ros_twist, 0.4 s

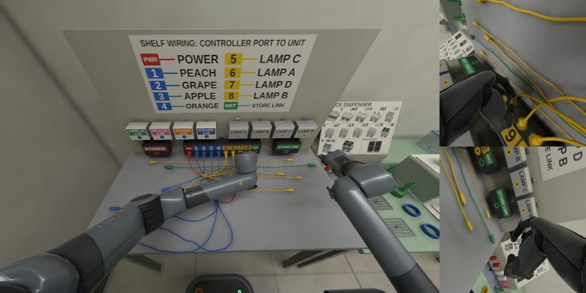R 481 -465 141, 26 -53 -81, 96 22 17, 16, tips 17 24 107, 26 68 109, 6 44 75, -13 41 67. L 625 -126 52, 77 36 -53, -15 91 39, 0, tips 15 -34 107, 25 -56 110, 6 -45 63, -14 -43 56. Base. Camera 132 -2 616, 71 -2 -70, -3 -100 0

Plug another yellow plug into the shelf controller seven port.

right_twist: {linear: {x: 0.000, y: 0.000, z: 0.000}, angular: {x: 0.00, y: 0.00, z: 0.00}}
right_gripper: {position: 0.016}
right_thumb: {thumb_x: 0.000, thumb_y: 0.000, thumb_z: 0.000}
right_index: {index_x: 0.000, index_y: 0.000, index_z: 0.000}
right_middle: {middle_x: 0.000, middle_y: 0.000, middle_z: 0.000}
right_ring: {ring_x: 0.000, ring_y: 0.000, ring_z: 0.000}
left_twist: {linear: {x: 0.002, y: 0.001, z: -0.001}, angular: {x: 0.00, y: 0.00, z: 0.00}}
left_gripper: {position: 0.000}
left_thumb: {thumb_x: -0.003, thumb_y: 0.025, thumb_z: 0.015}
left_index: {index_x: 0.000, index_y: -0.022, index_z: 0.018}
left_middle: {middle_x: 0.000, middle_y: 0.000, middle_z: -0.003}
left_ring: {ring_x: 0.000, ring_y: -0.001, ring_z: -0.002}
cmd_vel: {linear: {x: 0.000, y: 0.000}, angular: {z: 0.000}}
